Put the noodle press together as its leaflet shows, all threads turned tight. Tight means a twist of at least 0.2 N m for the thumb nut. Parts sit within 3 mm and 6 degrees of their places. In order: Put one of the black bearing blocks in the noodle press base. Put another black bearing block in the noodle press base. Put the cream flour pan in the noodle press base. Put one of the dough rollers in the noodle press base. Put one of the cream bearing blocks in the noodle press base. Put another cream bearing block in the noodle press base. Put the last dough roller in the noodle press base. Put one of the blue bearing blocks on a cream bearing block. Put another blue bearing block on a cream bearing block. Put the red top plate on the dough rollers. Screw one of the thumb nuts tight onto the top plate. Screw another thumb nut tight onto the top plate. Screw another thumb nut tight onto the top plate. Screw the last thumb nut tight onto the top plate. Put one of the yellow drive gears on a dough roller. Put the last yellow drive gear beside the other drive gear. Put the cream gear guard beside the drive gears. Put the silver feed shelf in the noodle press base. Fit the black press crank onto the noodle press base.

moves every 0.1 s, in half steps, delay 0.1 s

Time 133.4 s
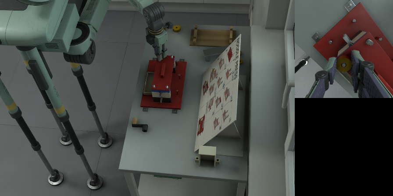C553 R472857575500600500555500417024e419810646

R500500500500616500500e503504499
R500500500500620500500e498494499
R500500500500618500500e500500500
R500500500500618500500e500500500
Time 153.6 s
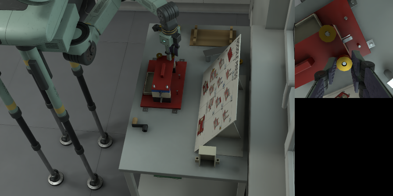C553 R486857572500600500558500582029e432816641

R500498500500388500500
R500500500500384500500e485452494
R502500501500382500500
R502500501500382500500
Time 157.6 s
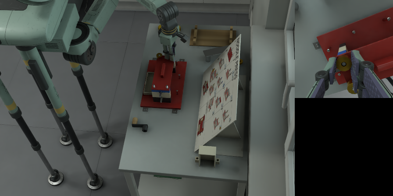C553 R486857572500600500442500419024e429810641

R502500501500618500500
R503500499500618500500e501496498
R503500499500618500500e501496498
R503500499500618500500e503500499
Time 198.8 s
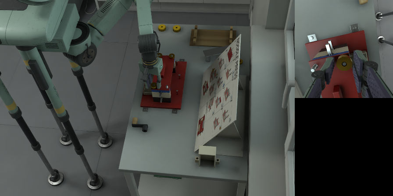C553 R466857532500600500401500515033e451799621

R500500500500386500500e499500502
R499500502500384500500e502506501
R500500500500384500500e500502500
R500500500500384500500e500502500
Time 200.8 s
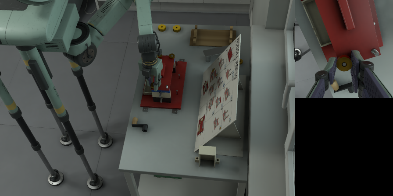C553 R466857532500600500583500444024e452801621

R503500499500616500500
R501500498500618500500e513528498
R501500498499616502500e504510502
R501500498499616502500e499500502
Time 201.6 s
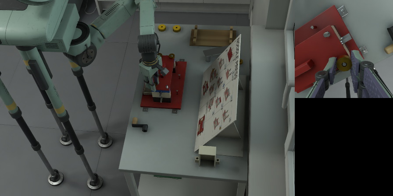C553 R466857532500600500429500430024e456810621

R500500500500616500500e500502500
R500500500500618500500e501502498
R500500500500618500500e499496497
R500500500500618500500e498496499
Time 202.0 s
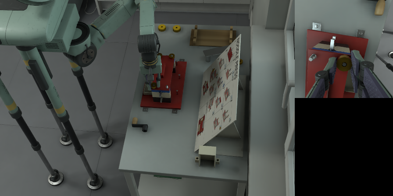C553 R466857532500600500403500522024e456811621

R499500502500616500500e499502502
R499500502502620501500e503504499
R499500502502620501500e503504499
R499500502502620501500e499492497
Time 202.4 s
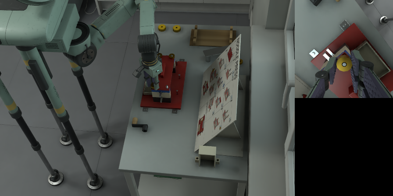C553 R466857532500600500445500583024e456811621

R499500502502620501500e502498496
R501500503500616500500e497496501
R501500503500618500500e501504498
R501500503500616500500e500502500
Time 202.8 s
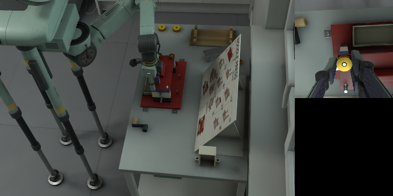C553 R466857532500600500531500595024e456811621

R502500501500610500500e504508497
R502500501500568500500
hold
hold
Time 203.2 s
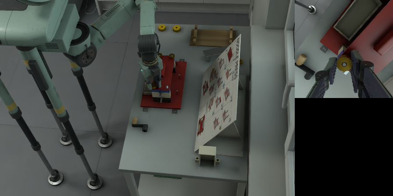C553 R466857532500600500587500550024e456813621

hold
R502500501501496498510
R502500501501484498509
R502500501500444500500
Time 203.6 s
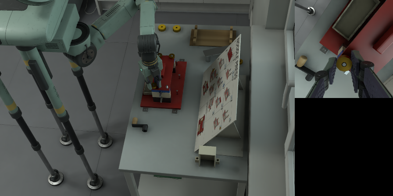C553 R466857532500600500585500553030e456812621

R500500500500404500500
R500500500500388500500
R500498500500384500500e473440504
R500498500500382500500e479456505
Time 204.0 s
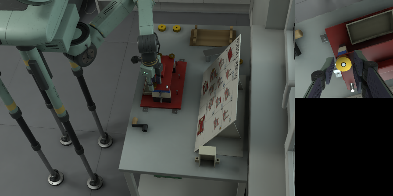C553 R466857532500600501524499597033e452802621

R500500500498382499500e488480500
R500502500498384499500e498502504
R500500500500382500500e502504501
R500498500500382500500e503504499
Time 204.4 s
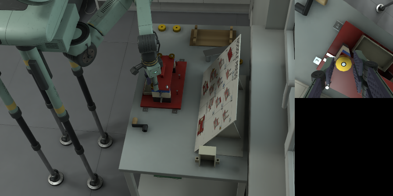C553 R466857532500600500440500580033e451799621

R500500500500386500500e502504501
R500500500500384500500e497494501
R500500500500384500500e500500500
R500500500500382500500e497496501
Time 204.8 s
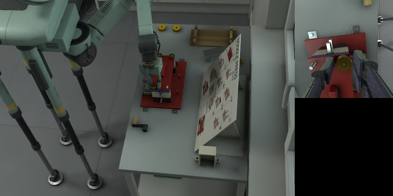C553 R466857532500600500400500506033e451799621

R500500500500384500500e497498501
R500500500500384500500e504510502
R500500500500382500500e500500500
R500500500500384500500e500500500
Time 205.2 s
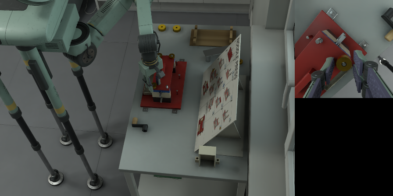C553 R466857532500600500432500427033e451799621

R500500500500384500500e498496499
R500500500500382500500e499500502
R500500500500384500500e504510500
R500500500500382500500e501500498
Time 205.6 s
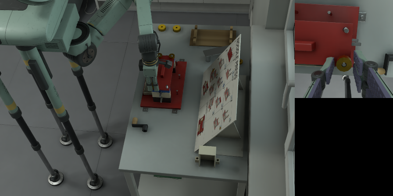C553 R466857532500600500513500401033e451800622

R500500500500384500500e500500500
R500500500500386500500e501502498
R500500500500386500500e498494495
R500500500502382501500
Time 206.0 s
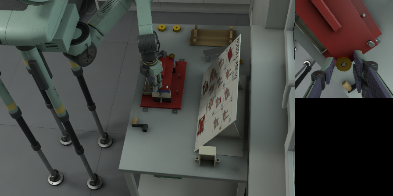C553 R466857532500600500584500445033e451799621

R500500500500390500482e478454495
R500500500500430500500
R500500500500478500500
R500500500500540500500
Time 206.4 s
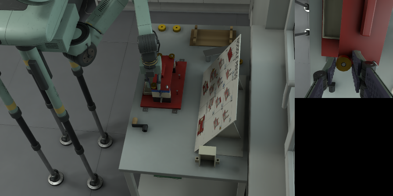C553 R466857532500600500600500496026e447793621

R500500500500592500500
R500500500500614500500e530562503
R500500500500618500500
R500500500499618502500
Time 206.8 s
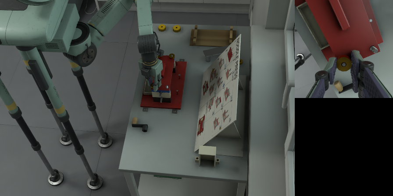C553 R466857532500600500569500428024e453803621

R500500500499620502500
R500500500500618500500e513530498
R500500500500618500500e507518499
R500500500500616500500e499500502
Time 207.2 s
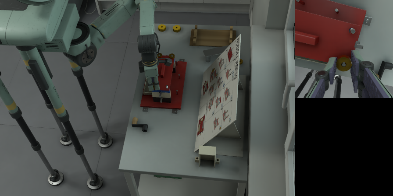C553 R466857532500600500488500401024e456811621

R500500500500618500500e499500502
R500500500500618500500e497496501
R500500500500620500500e502506501
R500500500500616500500e500500500
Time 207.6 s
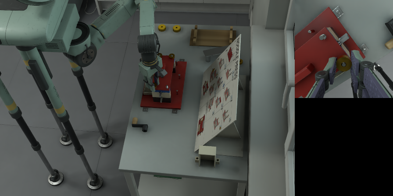C553 R466857532500600500415500447024e456811621

R500500500500618500500e497494501
R502500501500620500500e500502500
R502500501500618500500e498496499
R502500501500616500500e501502498
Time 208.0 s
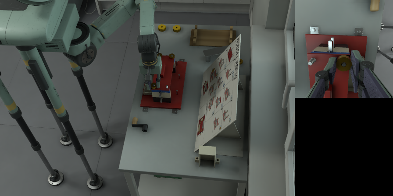C553 R466857532500600500405500532024e456811621

R500500500500618500500e501500498
R502500501500620500500e502502496
R502500501500618500500e499496497
R502500501500618500500e498496499
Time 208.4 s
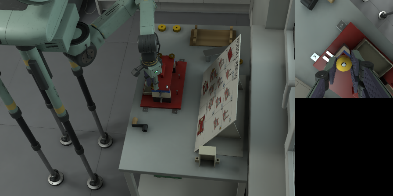C553 R466857532500600500455500589024e456811621

R502500501500620500500e500500500
R500500500500616500500e502504501
R500500500500618500500e503504499
R500500500500618500500
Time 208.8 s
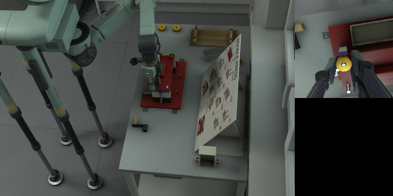C553 R466857532500600500551500586024e456811621

R500500500500608500500
R500500500500570500500
R500500500500524500500
hold
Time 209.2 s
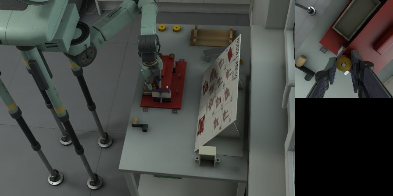C553 R466858532500600500587500549024e458817620

hold
R500500500500500500510
R500500500500500500509
hold
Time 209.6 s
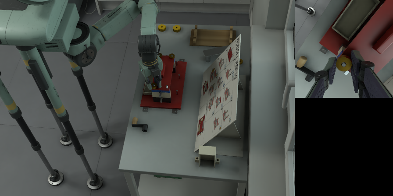C553 R466858532500600500587500549028e458817620

hold
R500500500500492500500
R500500500500454500500e490476506
R500500500500412500500
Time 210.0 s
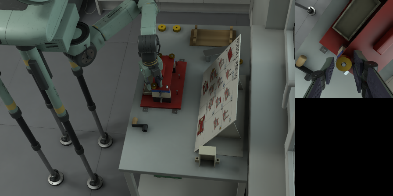C553 R466858532500600500580500560033e458815620

R500498500500390500500
R500500500500388500500
R500500500500388500500e476444503
R500500500500388500500
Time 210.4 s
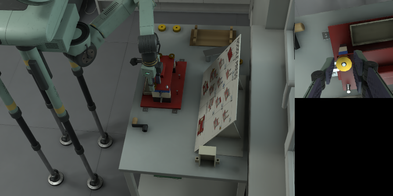C553 R466858532500600500510500600033e453804621

R500500500500388500500e484466500
R500500500498390499500e492488502
R502500501498390499500e499504502
R501500503500388500500e496494500
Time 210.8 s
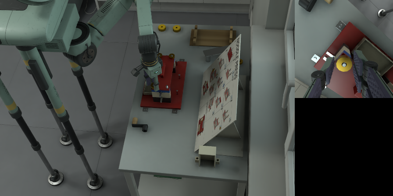C553 R466858532500600500440500580033e451799621

R500500500500388500500e499500502
R500500500500388500500e499500502
R500500500500390500500e501500498
R500500500500390500500e503504499
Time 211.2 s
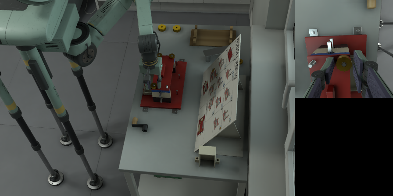C553 R466858533500600500400500498033e451799621

R500500500500390500500e499500502
R500500500500388500500e503506499
R500500500500390500500e501500498
R500500500500388500500e501500498
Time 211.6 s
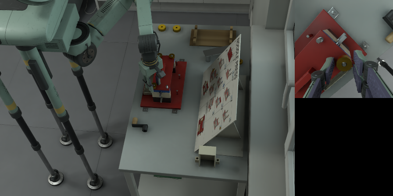C553 R466858532500600500434500425033e451800622

R500500500500390500500e503506499
R500500500500398500482e501502498
R500500500500436500500
R500500500500476500500
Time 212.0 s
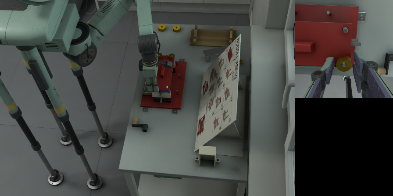C553 R466858532500600500494500400032e451800621

hold
hold
hold
hold
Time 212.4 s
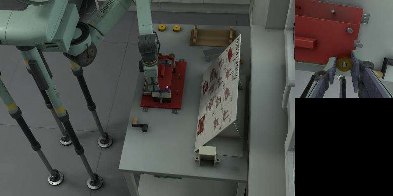C553 R466858533500600500499500400024e450799622

hold
R500500500500508500500
R500500500500548500500
R498500499500592500500
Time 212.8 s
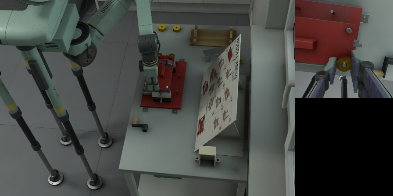C553 R466858533500600500483500401024e451801622

R498500499500610500500e526558498
R498500499500614500500
R500500500500612500500e511526497
R500500500500614500500e504508497
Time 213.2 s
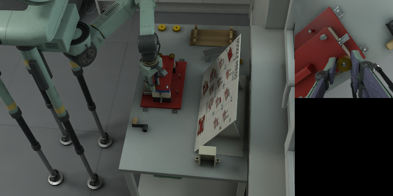C553 R466858532500600500415500447024e456811621

R500500500500614500500e498496499
R499500502500614500500e502508501
R499498502500614500500e498496499
R499498502502614501500
